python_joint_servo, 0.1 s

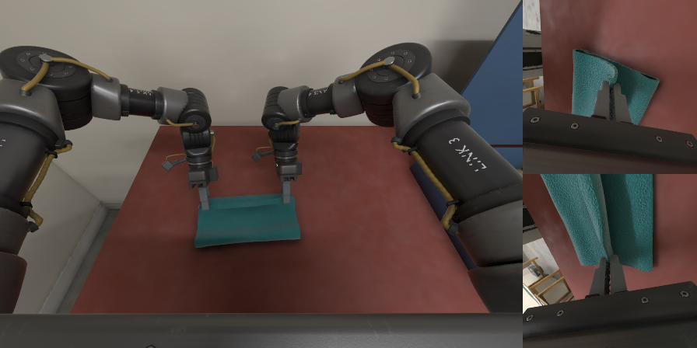R joints 97 -2 -125 73 -71 49 67, 449 -76 43, -57 -4 -82, 82 5 -57, 4. L joints 96 17 -121 89 -70 40 73, 428 165 43, -57 -5 -82, 82 6 -57, 4. Torso joints 697. Base. Head 0 52. Camera 126 0 578, 62 0 -79, 0 -100 0
right.servo_j([1.685, -0.036, -2.190, 1.280, -1.239, 0.847, 1.162])
right.gripper.move(0.004)
left.servo_j([1.682, 0.289, -2.113, 1.562, -1.219, 0.699, 1.283])
left.gripper.move(0.004)
torso.move(0.697)
base.move(0.000, 0.000, 0.000)
head.move(-0.002, 0.907)

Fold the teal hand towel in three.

right.servo_j([1.644, -0.141, -2.333, 1.093, -1.258, 1.027, 1.025])
right.gripper.move(0.001)
left.servo_j([1.647, 0.226, -2.181, 1.424, -1.247, 0.806, 1.170])
left.gripper.move(0.002)
